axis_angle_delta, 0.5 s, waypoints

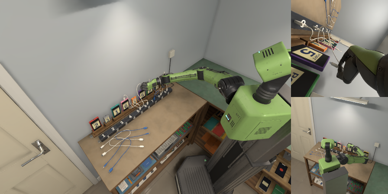R 549 -550 207, 87 -46 -18, 47 88 5, 0, tips 15 38 107, 19 52 109, 7 45 63, -10 44 56. Base. Camera 573 401 1041, -4 -70 -72, -100 9 -3

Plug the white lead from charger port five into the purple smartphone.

position: 0.2 -0.2 -0.3; rotation: -0.75 -0.65 0.08 5.1; thumb: 0.4 1.2 -0.7; index: 0.3 -1.2 -0.8; middle: 0.0 0.0 0.0; ring: 0.0 0.0 -0.1
base: 0.0 0.0 0.0
